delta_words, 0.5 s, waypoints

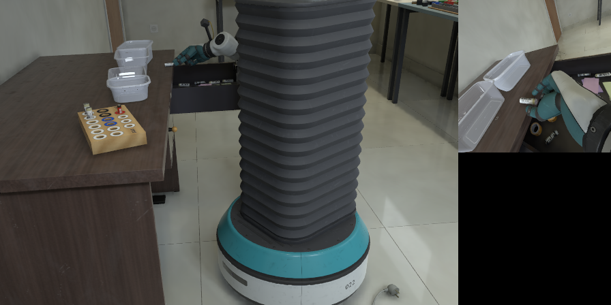R -221 393 1694, -87 46 -18, -20 0 98, 17, tips 15 24 125, 15 68 126, 7 44 74, -10 41 65, -21 39 60. Base. Camera 1141, -1 42 91, 100 3 0

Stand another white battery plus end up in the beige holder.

R left 1 down 8 near 1 tipaway 0 close 5t500504500i500497500m499500501r500499501l500501500 B500500500
